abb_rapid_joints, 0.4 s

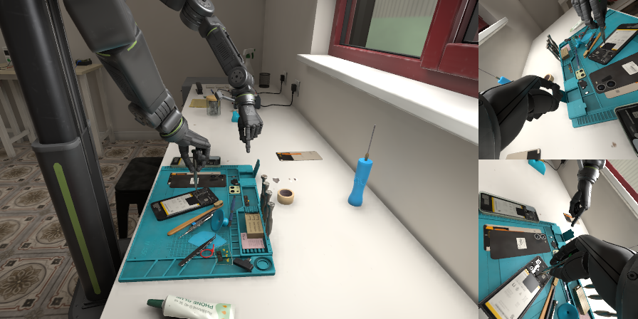R joints 17 70 -92 113 -36 -33 92, 245 -261 852, 1 -4 -100, 87 48 -1, 1, tips 11 32 105, 20 47 106, 5 46 105, -8 34 52, -18 34 47. L joints 59 -2 -120 53 114 -18 -45, 421 -119 842, -6 0 -100, -13 99 1, 0, tips 28 -65 79, 24 -89 104, 5 -33 54, -8 -32 49, -18 -31 46. Torso joints 924. Base. Camera 189 -866 1180, 24 86 -45, 96 -26 2
T_ROB_R: MoveAbsJ [16.7,69.9,-92.4,113.2,-36.5,-33.0,92.2], vmax, fine, tool0;
T_ROB_R: g_MoveTo 1.5;
T_ROB_R: Set_thumb [11.4,32.1,104.5];
T_ROB_R: Set_index [20.4,46.9,105.5];
T_ROB_R: Set_middle [4.7,45.5,105.1];
T_ROB_R: Set_ring [-7.9,33.8,52.1];
T_ROB_R: Set_little [-18.2,33.6,46.9];
T_ROB_L: MoveAbsJ [58.5,-2.2,-120.2,53.1,113.6,-18.2,-44.7], vmax, fine, tool0;
T_ROB_L: g_MoveTo 0.0;
T_ROB_L: Set_thumb [27.7,-65.2,79.1];
T_ROB_L: Set_index [23.6,-89.1,104.2];
T_ROB_L: Set_middle [4.6,-33.4,53.7];
T_ROB_L: Set_ring [-7.9,-31.7,49.4];
T_ROB_L: Set_little [-18.2,-31.3,46.2];
Set_torso [923.7];
Set_base [0.0,0.0,0.0];

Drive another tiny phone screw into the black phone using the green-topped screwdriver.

T_ROB_R: MoveAbsJ [47.0,68.8,-117.5,103.8,-39.2,5.6,66.2], vmax, fine, tool0;
T_ROB_R: g_MoveTo 0.0;
T_ROB_R: Set_thumb [12.0,36.2,103.5];
T_ROB_R: Set_index [19.5,43.7,104.7];
T_ROB_R: Set_middle [4.8,44.1,104.5];
T_ROB_R: Set_ring [-7.9,33.9,52.0];
T_ROB_R: Set_little [-18.0,33.7,46.8];
T_ROB_L: MoveAbsJ [58.4,-2.2,-120.0,53.0,113.7,-18.4,-45.0], vmax, fine, tool0;
T_ROB_L: Set_thumb [27.7,-65.3,78.9];
T_ROB_L: Set_index [24.0,-92.3,102.3];
T_ROB_L: Set_middle [4.6,-33.4,53.6];
T_ROB_L: Set_ring [-7.9,-31.8,49.3];
T_ROB_L: Set_little [-18.1,-31.3,46.1];
